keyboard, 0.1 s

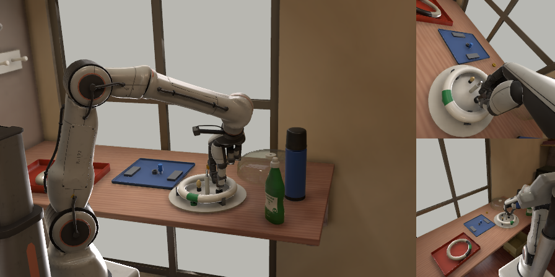R 17 602 1404, -1 100 -1, -20 0 98, 6, tips 21 51 176, 34 81 178, 9 75 177, -14 61 79, -31 60 72. Base. Camera 1433, -1 31 95, 100 3 0

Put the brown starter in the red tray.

> x6
